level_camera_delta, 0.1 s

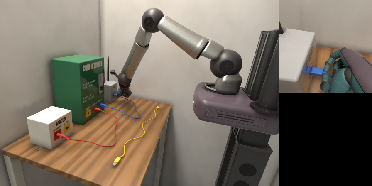R -113 426 1072, -44 87 22, 49 2 87, 0, tips 17 37 106, 20 54 108, 7 45 64, -11 43 57, -22 42 52. Camera 464, 2 34 94, 100 -6 0

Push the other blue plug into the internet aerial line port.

R499500501500499500508t501492501i497511500m499499509r501498507l501499504
